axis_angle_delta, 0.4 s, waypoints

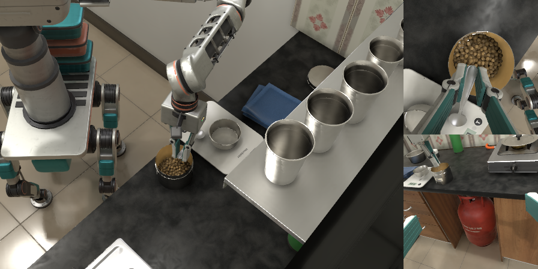R 451 -68 1048, 32 89 -33, 94 -34 -1, 144. L 469 494 922, 15 -7 -99, -42 -91 0, 15. Camera 1131 510 1990, -56 3 -83, 4 100 1

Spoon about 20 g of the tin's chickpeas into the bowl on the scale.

right position: 0.0 0.0 0.0; gripper: 14.4
left position: 2.9 -4.7 11.1; rotation: -0.41 -0.63 -0.66 16.7; gripper: 0.0
